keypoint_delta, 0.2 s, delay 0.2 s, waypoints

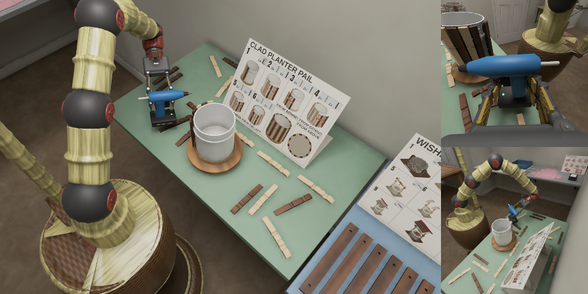R -212 874 761, 15 49 -86, -97 -11 -24, 54. Base. Camera 1001, 0 83 55, 100 0 0

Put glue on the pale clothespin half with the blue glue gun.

R483513599572494565606505513 B500500500
